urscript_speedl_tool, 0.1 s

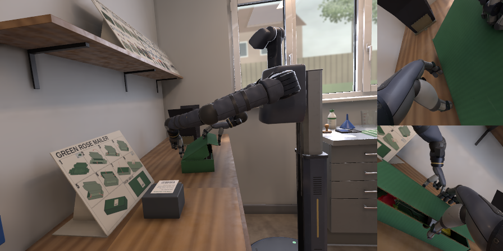R 116 262 1295, -46 89 3, -89 -46 7, 84, tips 14 -4 124, 21 96 126, 4 95 125, -12 95 122, -27 98 106. L -70 329 1299, 10 99 -1, -1 -1 -100, 70, tips 15 -4 125, 24 -89 125, 6 -89 125, -9 -40 66, -22 -39 59. Base. Camera 393, -1 13 99, 100 8 0

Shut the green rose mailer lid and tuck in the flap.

speedl(in_tool([0.022, -0.006, -0.004, 0.18, 0.02, 0.01]), a=5) # right
rq_move(25) # right
set_thumb([0.000, 0.000, 0.000]) # right
set_index([0.000, 0.000, 0.000]) # right
set_middle([0.000, 0.000, 0.000]) # right
set_ring([0.000, 0.000, 0.000]) # right
set_little([0.002, -0.023, 0.016]) # right
speedl(in_tool([0.000, 0.000, 0.000, 0.00, 0.00, 0.00]), a=5) # left
rq_move(68) # left
set_thumb([0.000, 0.000, 0.000]) # left
set_index([0.000, 0.000, 0.000]) # left
set_middle([0.000, 0.000, 0.000]) # left
set_ring([0.000, 0.000, 0.000]) # left
set_little([0.000, 0.000, 0.000]) # left
set_base([0.000, 0.000, 0.00])
